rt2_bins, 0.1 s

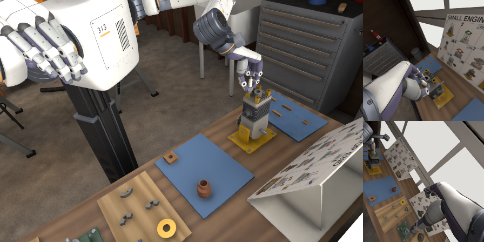R 292 -344 494, 0 0 -100, 100 0 0, 96, tips 15 -12 123, 21 106 124, 4 106 125, -13 107 122, -28 104 102. L 562 52 245, 15 -15 -98, -67 -74 1, 6, tips 15 -32 124, 16 -61 125, 7 -45 63, -10 -42 56, -22 -41 51. Base. Camera 659 -577 668, -37 65 -67, 91 41 -10

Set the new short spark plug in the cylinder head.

0 128 128 128 128 128 128 0 128 128 128 128 128 128 128 128 128 128 128 128 128 128 128 134 133 129 128 128 134 255 128 128 128 128 128 128 128 128 128 128 128 128 128 128 128 128 128 128
